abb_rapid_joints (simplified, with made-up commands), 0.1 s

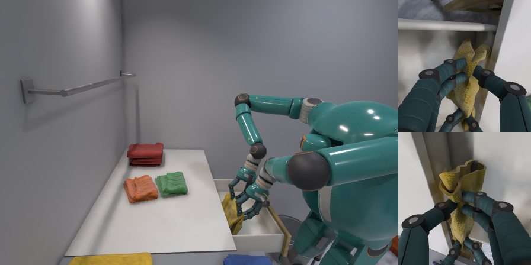R joints 90 56 -113 129 36 -55 -65, 374 -141 795, 36 13 -93, -93 1 -36, 4, tips 0 -19 145, 12 3 146, -12 2 147. L joints 89 26 -99 112 -131 73 116, 377 -22 796, 37 -6 -93, 93 1 37, 4, tips 0 19 146, 12 -3 148, -12 -2 146. Torso joints 478. Base. Camera 676 698 1356, -13 -95 -29, -99 11 6
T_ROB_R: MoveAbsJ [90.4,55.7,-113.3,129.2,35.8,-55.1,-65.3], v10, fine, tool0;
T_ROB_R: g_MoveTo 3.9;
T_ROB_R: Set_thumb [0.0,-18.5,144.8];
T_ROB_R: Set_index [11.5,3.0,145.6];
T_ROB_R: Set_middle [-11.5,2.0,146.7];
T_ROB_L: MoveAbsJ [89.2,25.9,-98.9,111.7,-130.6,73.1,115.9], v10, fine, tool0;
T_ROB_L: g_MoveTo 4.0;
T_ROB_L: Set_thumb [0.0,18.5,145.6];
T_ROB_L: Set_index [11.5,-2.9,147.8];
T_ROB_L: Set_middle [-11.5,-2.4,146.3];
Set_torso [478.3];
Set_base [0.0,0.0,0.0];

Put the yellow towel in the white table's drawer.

T_ROB_R: MoveAbsJ [87.7,54.2,-113.6,127.2,33.2,-54.7,-64.6], v150, fine, tool0;
T_ROB_R: g_MoveTo 0.5;
T_ROB_R: Set_thumb [0.0,2.3,135.6];
T_ROB_R: Set_index [11.5,-11.4,138.3];
T_ROB_R: Set_middle [-11.5,-14.6,137.2];
T_ROB_L: MoveAbsJ [87.0,25.0,-100.1,110.1,-132.9,72.1,116.0], v150, fine, tool0;
T_ROB_L: g_MoveTo 0.4;
T_ROB_L: Set_thumb [0.0,-4.7,134.8];
T_ROB_L: Set_index [11.5,16.2,137.4];
T_ROB_L: Set_middle [-11.5,12.4,138.3];
Set_base [-0.1,0.0,0.0];
